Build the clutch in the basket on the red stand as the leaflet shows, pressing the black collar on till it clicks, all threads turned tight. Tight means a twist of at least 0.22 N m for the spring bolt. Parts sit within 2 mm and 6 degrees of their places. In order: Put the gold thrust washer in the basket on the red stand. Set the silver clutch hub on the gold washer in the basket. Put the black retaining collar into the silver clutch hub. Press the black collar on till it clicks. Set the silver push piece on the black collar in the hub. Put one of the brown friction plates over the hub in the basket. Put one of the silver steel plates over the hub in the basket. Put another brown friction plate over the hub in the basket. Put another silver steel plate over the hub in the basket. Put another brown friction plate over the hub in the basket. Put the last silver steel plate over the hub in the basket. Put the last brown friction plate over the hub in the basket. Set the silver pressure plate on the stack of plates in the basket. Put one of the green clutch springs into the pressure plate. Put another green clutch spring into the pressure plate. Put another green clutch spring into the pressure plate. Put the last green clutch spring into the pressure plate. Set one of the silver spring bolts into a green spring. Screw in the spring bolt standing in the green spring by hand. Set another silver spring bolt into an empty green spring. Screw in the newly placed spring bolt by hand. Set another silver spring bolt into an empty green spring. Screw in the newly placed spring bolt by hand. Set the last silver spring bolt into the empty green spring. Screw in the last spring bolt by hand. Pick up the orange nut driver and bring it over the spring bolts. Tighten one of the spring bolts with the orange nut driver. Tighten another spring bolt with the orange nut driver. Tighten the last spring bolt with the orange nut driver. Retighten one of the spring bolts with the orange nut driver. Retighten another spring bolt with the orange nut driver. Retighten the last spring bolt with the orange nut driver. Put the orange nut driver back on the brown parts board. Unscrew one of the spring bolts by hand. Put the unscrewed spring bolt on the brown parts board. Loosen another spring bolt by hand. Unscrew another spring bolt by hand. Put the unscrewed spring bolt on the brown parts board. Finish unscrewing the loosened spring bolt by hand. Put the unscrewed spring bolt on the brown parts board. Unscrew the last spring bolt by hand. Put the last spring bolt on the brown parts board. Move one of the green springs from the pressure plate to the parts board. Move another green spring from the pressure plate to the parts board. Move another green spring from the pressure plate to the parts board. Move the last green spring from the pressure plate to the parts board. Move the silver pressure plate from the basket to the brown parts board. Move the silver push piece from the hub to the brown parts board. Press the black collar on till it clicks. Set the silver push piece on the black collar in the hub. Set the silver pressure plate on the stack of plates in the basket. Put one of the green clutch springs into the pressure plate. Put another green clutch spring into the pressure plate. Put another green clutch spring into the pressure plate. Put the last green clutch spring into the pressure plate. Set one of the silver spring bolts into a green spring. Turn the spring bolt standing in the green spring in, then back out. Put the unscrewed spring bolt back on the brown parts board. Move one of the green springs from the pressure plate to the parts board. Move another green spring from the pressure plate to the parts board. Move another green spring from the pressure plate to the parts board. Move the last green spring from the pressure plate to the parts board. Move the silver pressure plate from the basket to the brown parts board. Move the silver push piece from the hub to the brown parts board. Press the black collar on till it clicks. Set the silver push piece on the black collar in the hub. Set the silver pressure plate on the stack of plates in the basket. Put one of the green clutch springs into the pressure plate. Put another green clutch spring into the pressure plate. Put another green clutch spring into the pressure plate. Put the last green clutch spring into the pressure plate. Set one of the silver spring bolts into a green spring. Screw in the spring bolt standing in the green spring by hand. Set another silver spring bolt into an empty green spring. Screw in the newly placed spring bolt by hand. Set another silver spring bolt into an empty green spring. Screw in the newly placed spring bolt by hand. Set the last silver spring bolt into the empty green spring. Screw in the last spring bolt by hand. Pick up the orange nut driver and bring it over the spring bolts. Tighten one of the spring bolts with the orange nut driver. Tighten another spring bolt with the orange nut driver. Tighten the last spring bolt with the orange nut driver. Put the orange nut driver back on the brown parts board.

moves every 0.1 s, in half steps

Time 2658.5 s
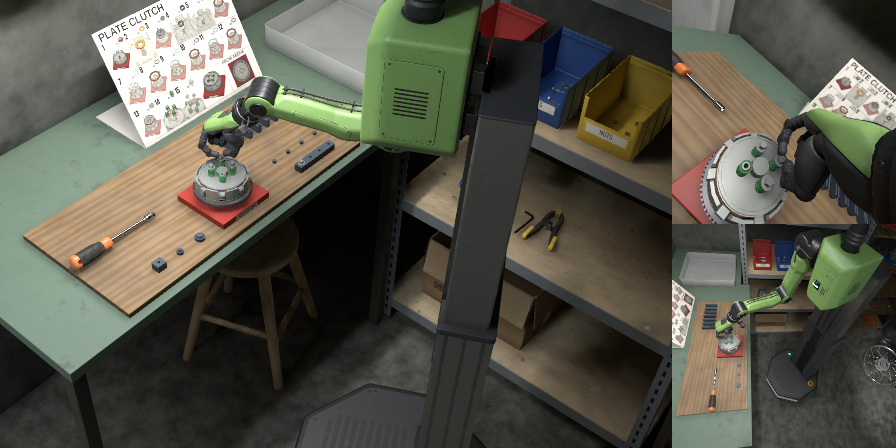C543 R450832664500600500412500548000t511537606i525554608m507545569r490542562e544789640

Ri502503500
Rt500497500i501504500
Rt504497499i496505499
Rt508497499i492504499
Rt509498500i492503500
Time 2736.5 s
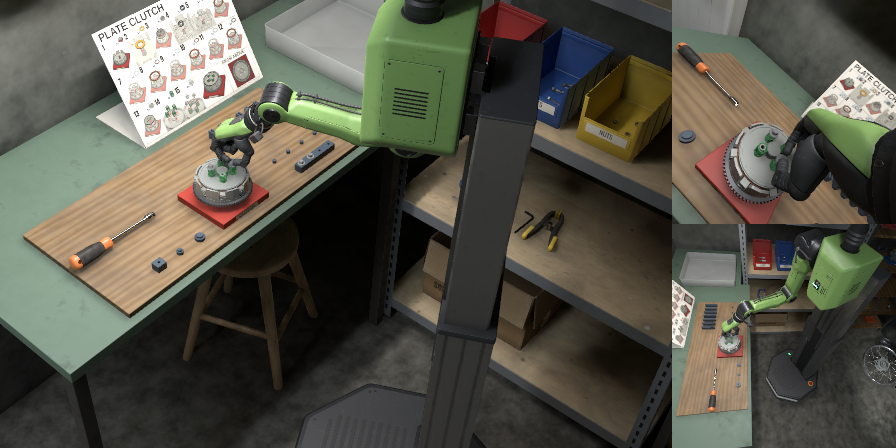C543 R457832658500600500410500544000t520535606i519557608m506543572r490541564e551789637

Rt498507498
Ri501493497
Rt498507497i502492496
Rt498507496
Rt498508496i503492496
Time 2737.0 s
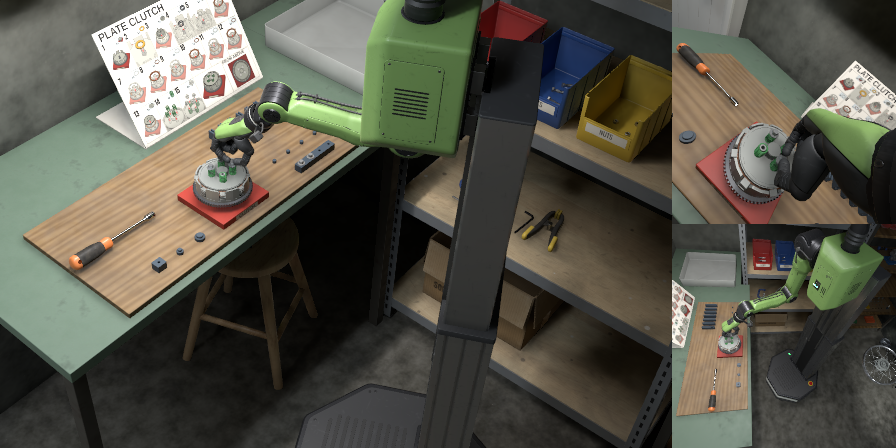C543 R457832658500600500410500544000t517536607i519556608m506543572r490541564e551789637

Rt498508497
Rt498509497i502492497
Rt498509497
hold
Rt495500499i502500499
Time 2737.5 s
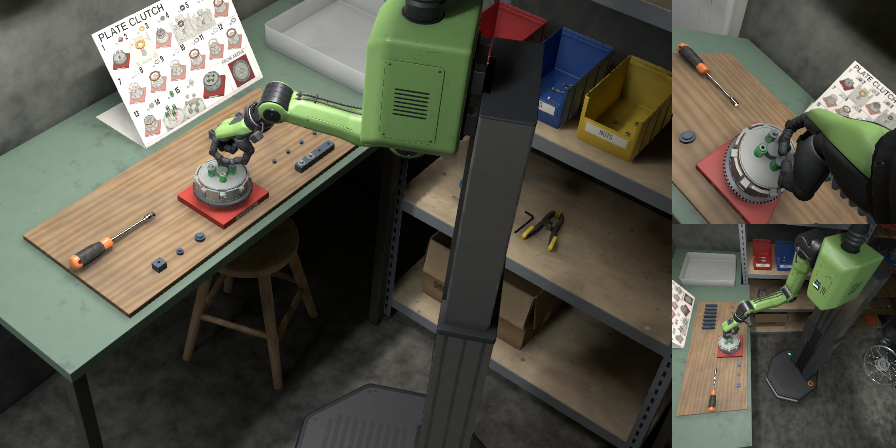C543 R457832658500600500410500544000t513537607i525554609m506543572r490541564e551789637

Rt494498499i503503499
Rt496497499
Rt502496500i499505500
Rt508497500i494505500
Rt511497500i491504500
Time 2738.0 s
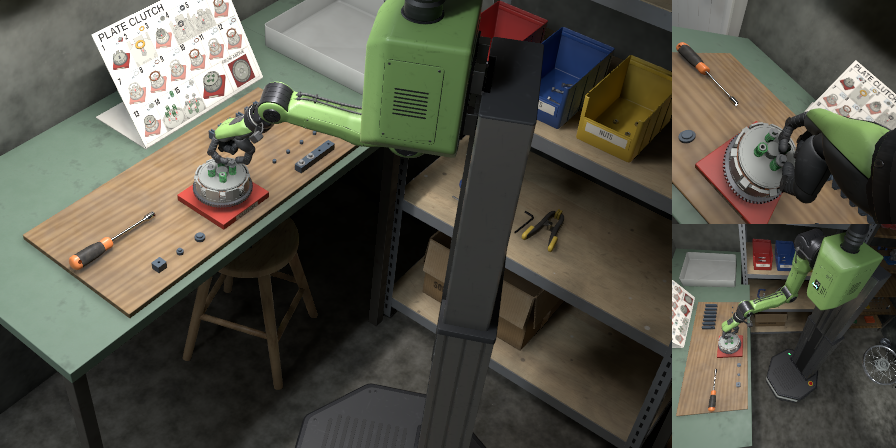C543 R457832658500600500410500544003t512534606i525559608m506543572r490541564e551789637

Rt509499500i493501500
Rt504502499i497496499
Rt501506498i500492498
Rt500509498i502490498
Rt498507498
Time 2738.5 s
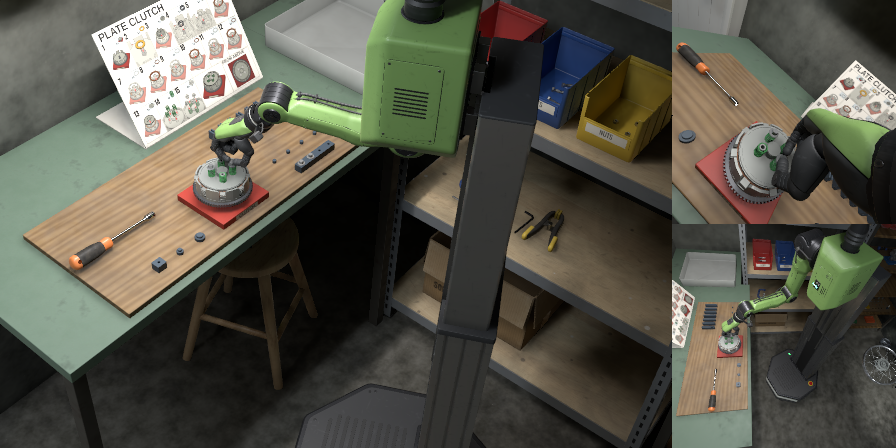C543 R457832658500600500410500544000t520535606i519557608m506543572r490541564e551789637

hold
Rt498507497i501493496
Rt498507497
Rt497508497i501492496
Ri502492496
Rt497509496
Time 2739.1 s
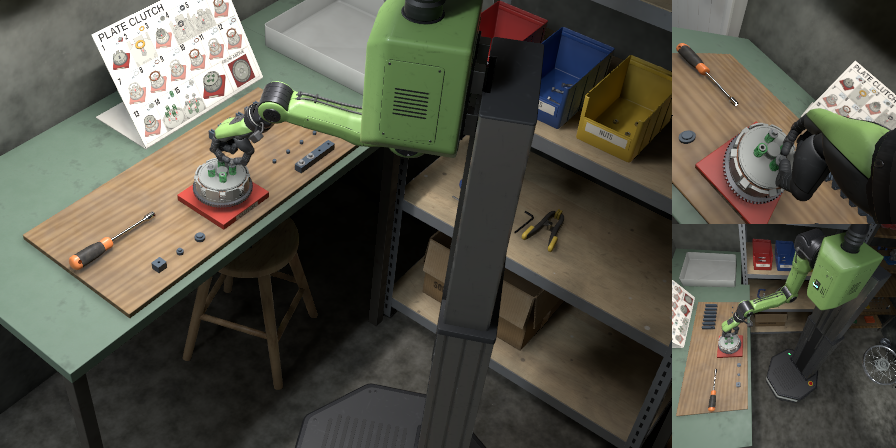C543 R457832658500600500410500544000t515536607i522556609m506543572r490541564e551789637

Ri502491496
hold
Rt496501499i503499499
Rt495498500i503503500
Rt495498500i503504500
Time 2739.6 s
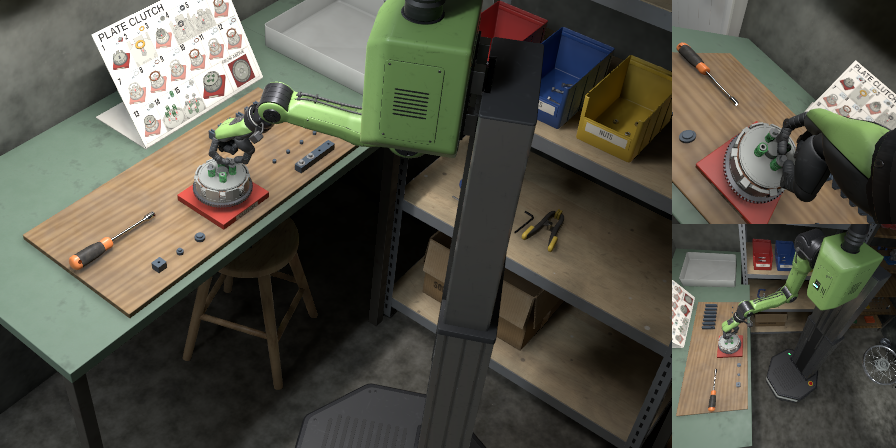C543 R457832658500600500410500544000t510537606i527555608m506543572r490541564e552789637

Rt500497500i500505500
Rt506497500i495505500
Rt510497500i491504500
Rt510498500i492502500
Rt506501499i496498499
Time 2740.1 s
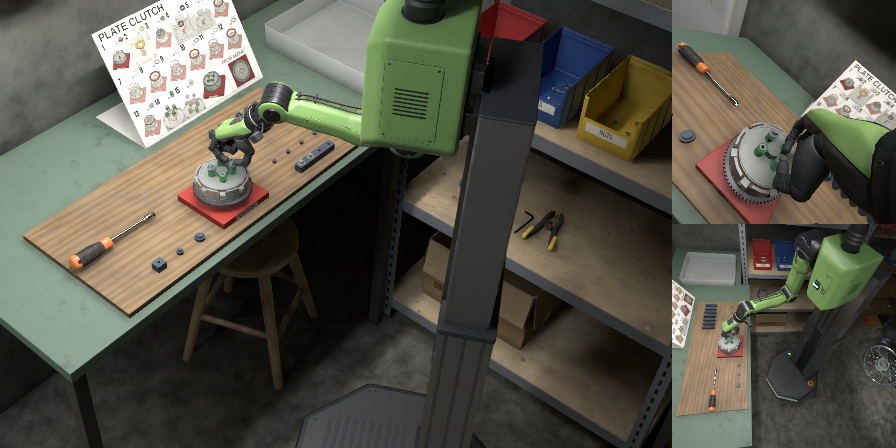C543 R457832658500600500410500544004t519533606i519561608m506543572r490541564e551789637

Rt502504499i499494499
Rt500508498i501490498
Rt498507498i501491498
Ri501493497
Rt498507497
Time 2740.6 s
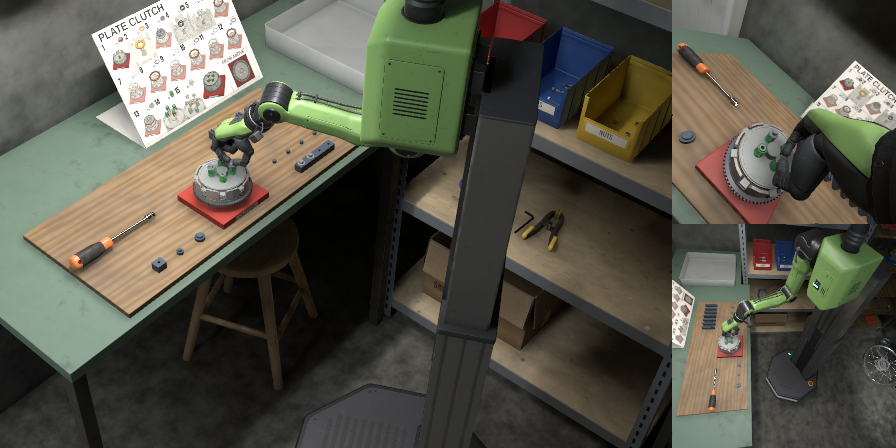C543 R457832658500600500410500544000t519535607i518557609m506543572r490541564e551789637

Rt498507496i502493496
Rt497508496
Ri503492496
Rt497509497
Ri502492497
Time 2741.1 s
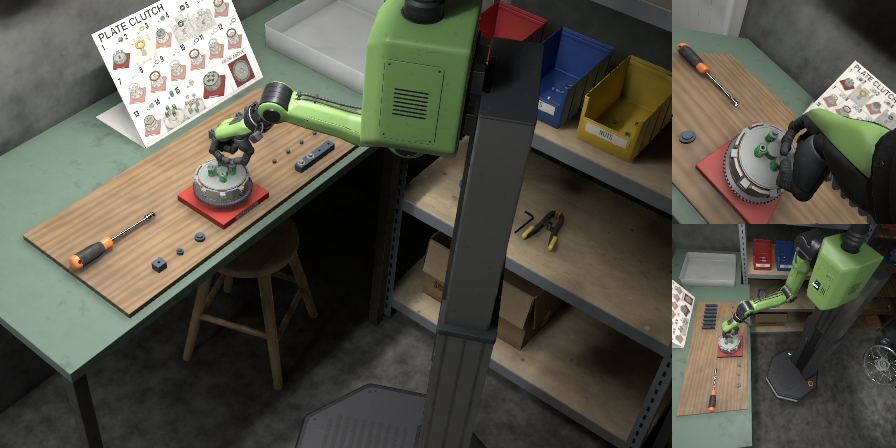C543 R457832658500600500410500544000t515537607i523555608m506543572r490541564e551789637

Rt499509497
Rt500507497
Rt499504498i500497498
Rt496499499i502501499
Rt495498499i503504500
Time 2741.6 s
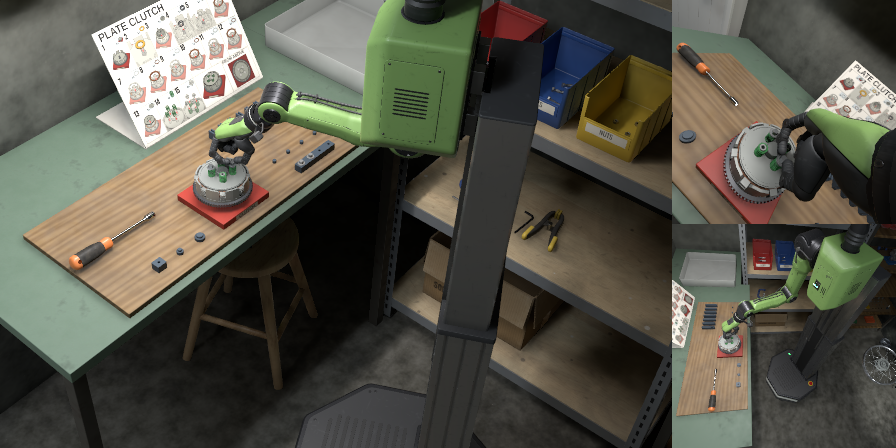C543 R457832658500600500410500544000t511537606i527554608m506543572r490541564e551789637

Rt497497499i501505500
Rt503497500i498505500
Rt507497500i493504500
Rt508498500i492503500
Rt499500500i501500500
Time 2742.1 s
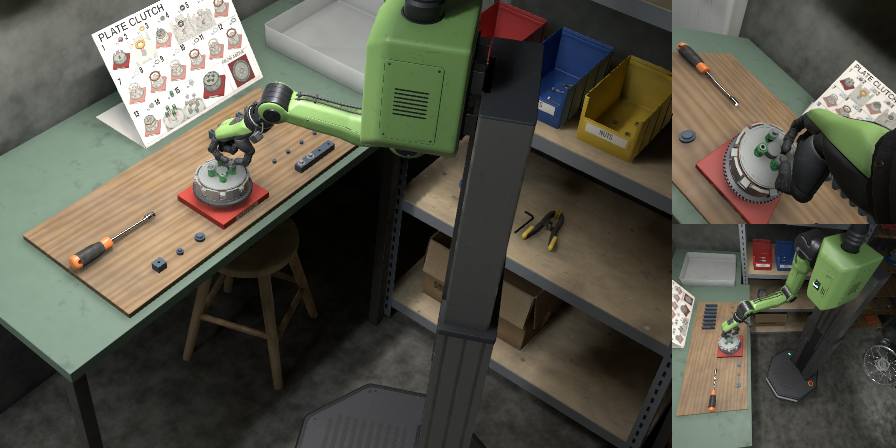C543 R457832658500600500410500544004t516533606i521561608m506543572r490541564e551789637

Rt500499500i500501500m500500502r500500501
Rt502498501i497502500r500499502
Rt504499501i495501500m500500502
hold
Ri499499500
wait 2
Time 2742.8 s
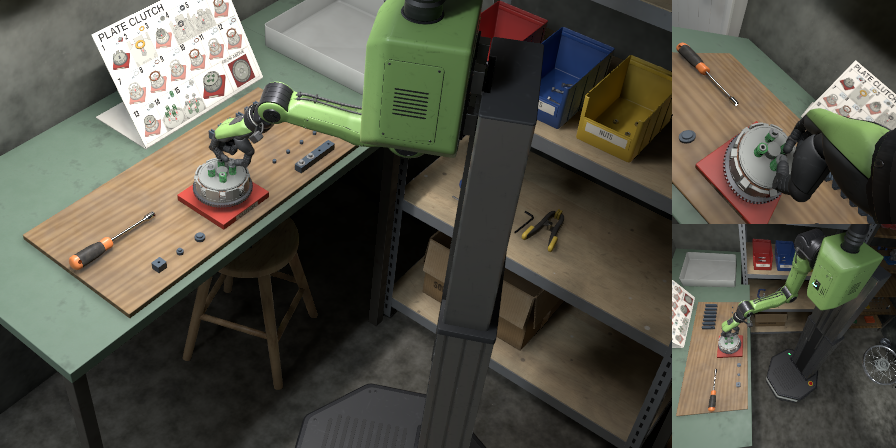C543 R457832658500600500410500544005t518532607i518562608m506543574r490540566e551789637

hold
hold
R498500498
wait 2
Rt500504500i500495500
hold
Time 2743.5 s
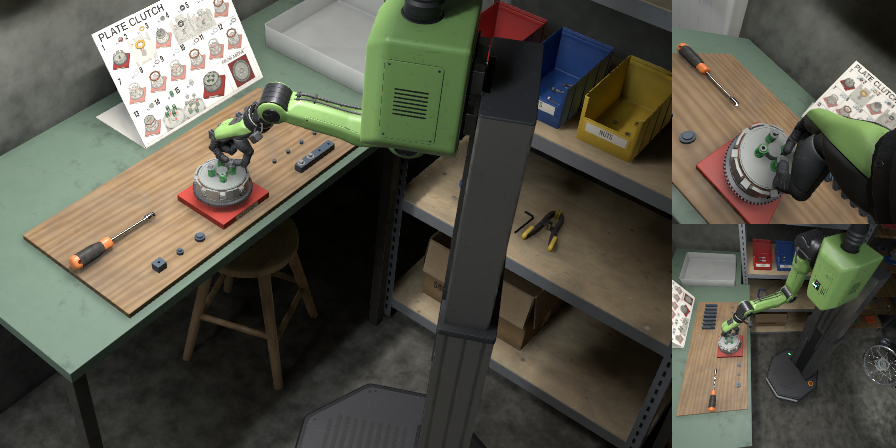C543 R456832658500600500410500544002t518534607i518559608m506543574r490540566e551789636

Ri501495500
Rt500498499i501494499
Ri501497499
Rt500501498i500498498r500500499
Rt500504498i500496497m500500497r500500497
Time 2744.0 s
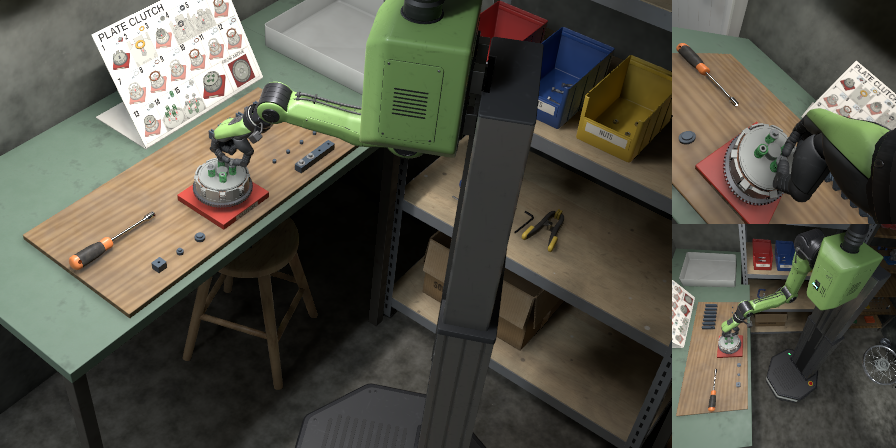C543 R456832658500600500410500544001t518534606i519556608m506543574r490540566e551789636

hold
Rt500502499i500497498m500500497r500500497
Rt500501499i500498498m500500497r500500497
Rm500500497
Rr500501498
hold
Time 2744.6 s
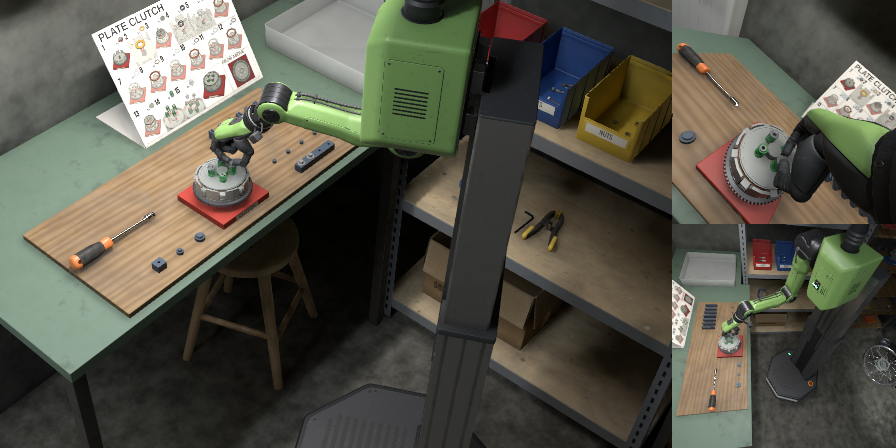C543 R456832658500600500410500544001t518534606i519556608m506543568r490541560e551789636

R500500500
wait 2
R500498500
R500496500
R500494500
hold
R500496498
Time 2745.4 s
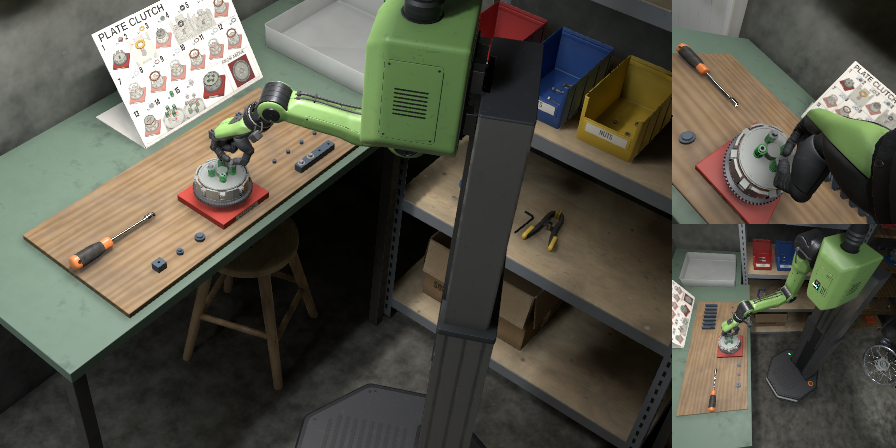C543 R456832658500600500410500544000t518534606i519556607m506543568r490541560e551789637

hold
Rt500501500i500498500
R500500500t500502500i500498500m500501499
Rt500503501i500499501m500500506r500499506
Rt500504501i500497501
Rt500504501
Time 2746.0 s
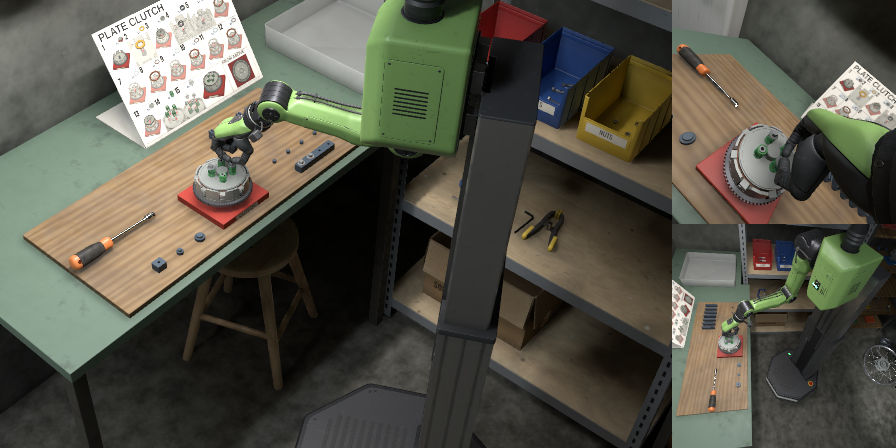C543 R456831658500600500410500544000t518538606i519553607m506543572r490540565e551789637

Rt500504500
Rt500504500
Rt500501499i500498499
Rt500503497i501495497m500500498r500501498
Rt500505497i501494497m500500497r500500497
Rt501505497i501494497m500500497
Rm500500497r500500497
Rr500500497
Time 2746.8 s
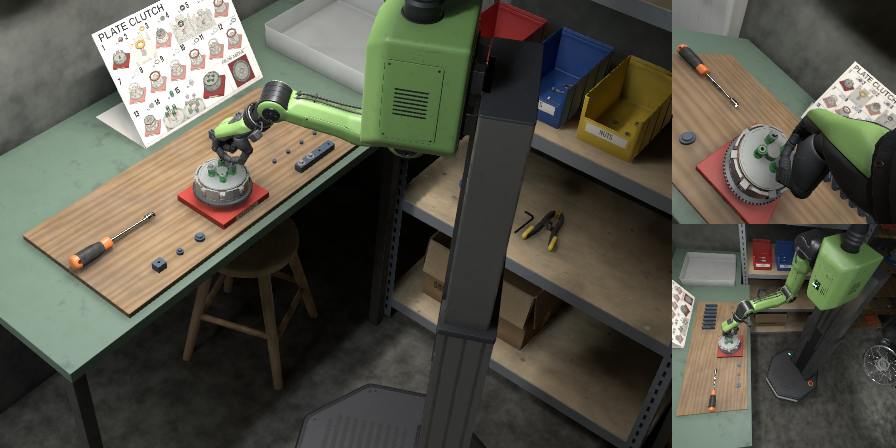C543 R456831658500600500410500544000t517540606i519551607m507543570r490540562e551789637

Rt501503498i501498498r500500499
Rt500497500i499504500m500500502r500500502
Rt500492501i499511500m500499503r500500504
Rt500491502i498511501m500499503r500500504
Rt500493502m500500502
Rt500496500m500501502
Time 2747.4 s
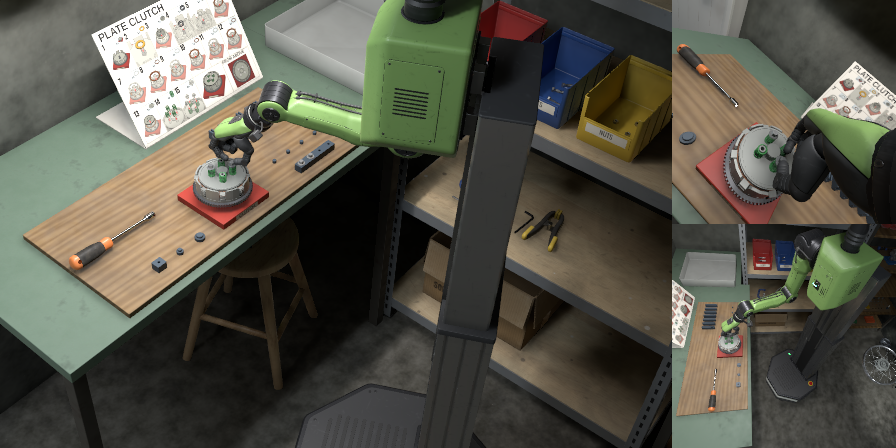C543 R456831658500600500410500544005t518532607i518562608m507542572r490540566e551789637

Rt500499499
Rt500500499
hold
hold
R500502500
R502504502
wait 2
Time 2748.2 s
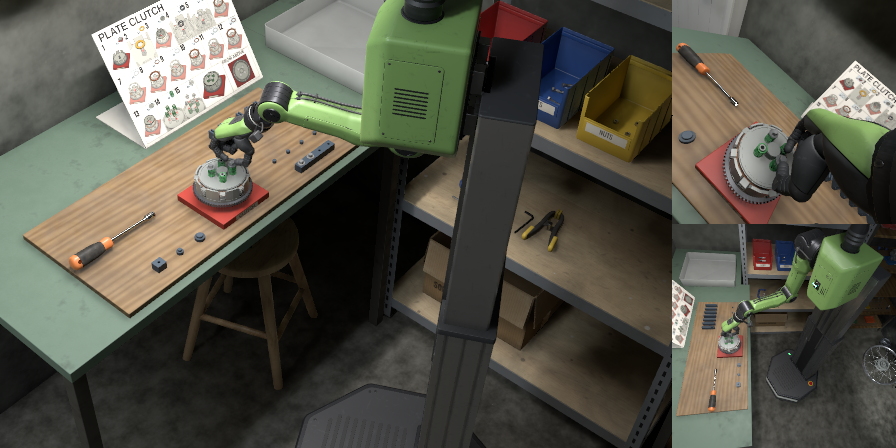C543 R457832658500600500410500544007t517531606i518563608m507543574r490540566e551789637

hold
Rt500505500i501495500
hold
Ri501495500
Rt500502500i500495500
Rt500497500i500495500
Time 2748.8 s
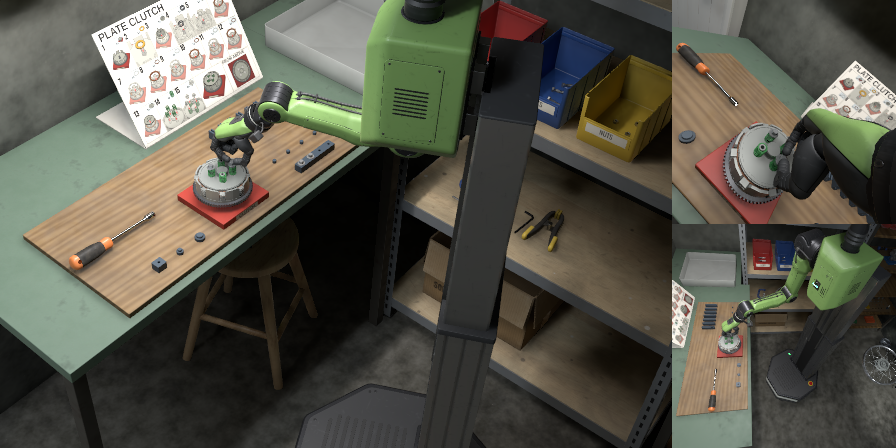C543 R457832658500600500410500544000t517535607i519557608m507543574r490540566e551789637

Ri500499500
Rt500500499i500498498
Rt501504498i501496497m500500497r500500497
Rt501505498i501495497
Rt500505498i501494497m500500497r500500497
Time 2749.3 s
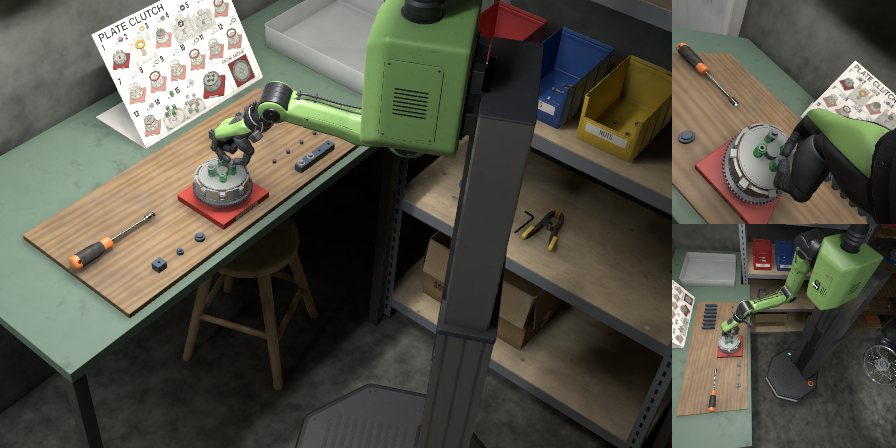C543 R456832658500600500410500544000t518534606i519556608m507543572r490540564e551789637

Rm500500497r500500497
Rm500500497
Rm500500497r500500497
Rm500500497r500501497
hold
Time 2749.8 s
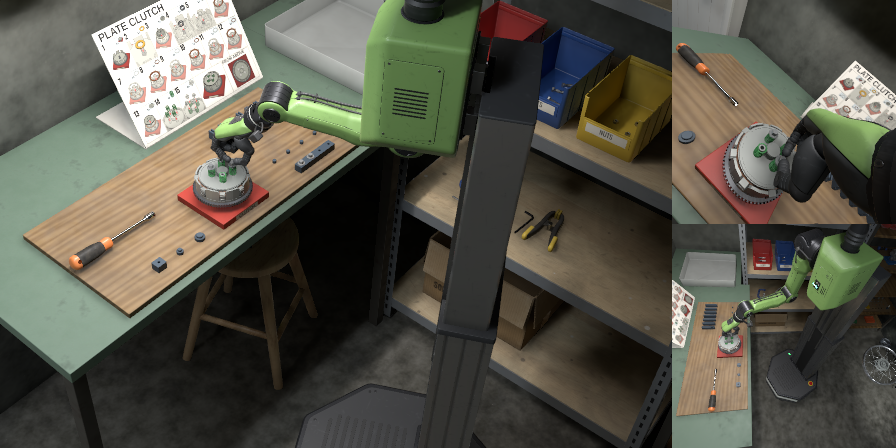C543 R457832658500600500410500544000t517534606i519556608m507543567r490541559e551789637

Rm500500497r500501498
hold
Rm500501498r500501498
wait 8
Ri501496498m500500501r500500501
Rt500499500i500503500m500500502r500499502
Rt500498500i500505500m500500503
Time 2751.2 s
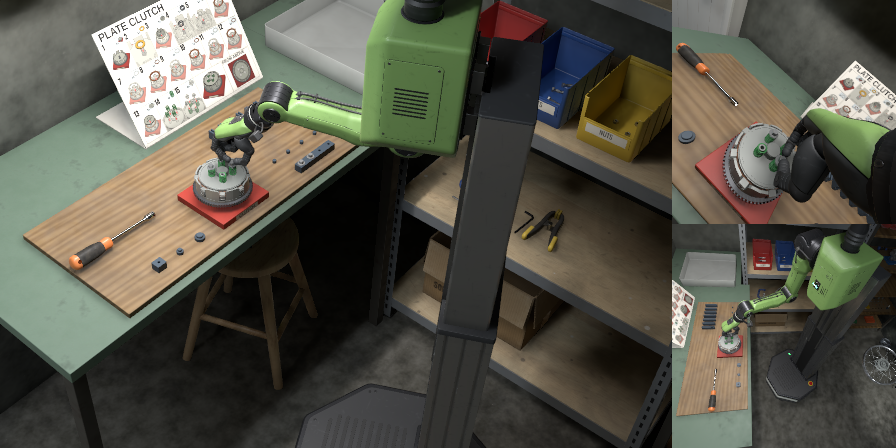C543 R457832658500600500410500544001t518535606i519556608m507544565r490542557e551789637

Rm500500503r500499502
Rt501498500r500500502
Ri499501500m500500502r500500502
Rr500500502
Rt501502499i500497499m500500502
Rt500505499i501493499r500500501
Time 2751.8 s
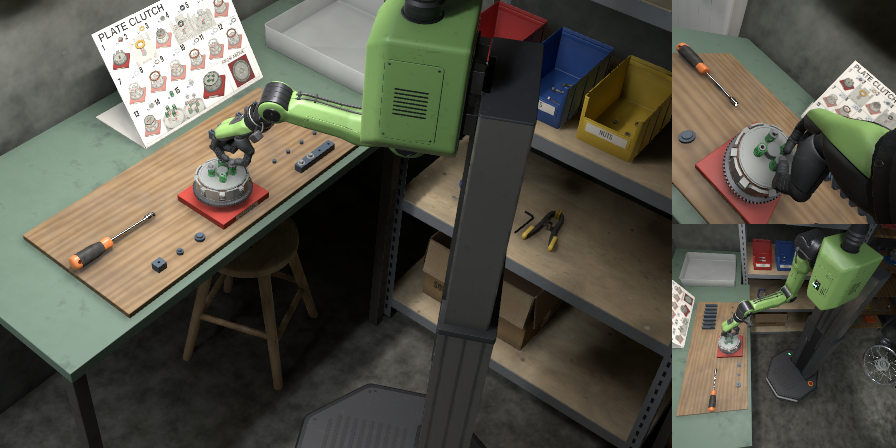C543 R457832658500600500410500544005t519533606i518560608m507544569r490541561e551789637

Rt500508498i501490498r500500501
Rt499507498i502491497
Rt499507498m500500501
Rt498507497
hold
